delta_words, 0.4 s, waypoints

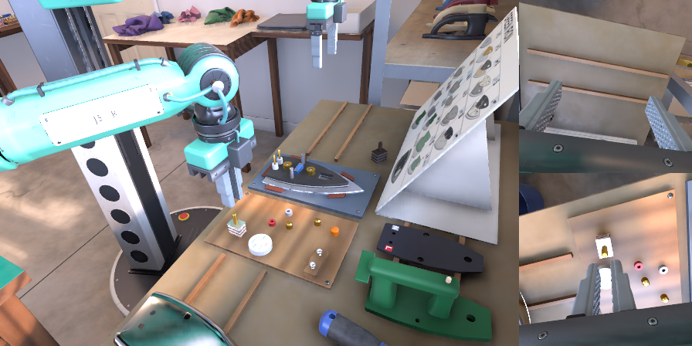R -86 360 442, 0 100 0, 56 0 83, 12. L 128 267 827, -1 100 1, 48 0 88, 91. Base. Camera 1254, -6 58 81, 99 11 0

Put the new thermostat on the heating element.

R left 2 down 12 tipaway 0 L away 1 B500500500
